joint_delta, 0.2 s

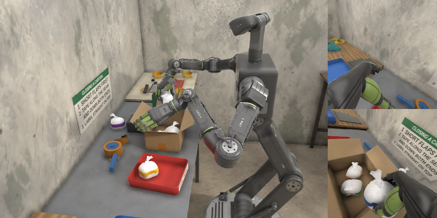R joints 57 53 -51 96 79 -72 8, 512 -231 228, -20 11 -97, 86 50 -12, 60, tips 14 8 124, 21 84 125, 4 82 125, -13 82 121, -27 78 110. L joints 35 63 -26 135 23 -88 117, 500 302 366, 68 -31 -67, -52 -85 -13, 96, tips 15 12 123, 21 -106 124, 4 -106 125, -13 -107 122, -28 -104 102. Torso joints 473. Base. Camera 186 1341 959, 19 -87 -45, -98 -19 -5

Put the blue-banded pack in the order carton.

R514465484471524464424485t502522498i500489500m500493499r500498500l500501500 L499501501501500500501500 B500500500
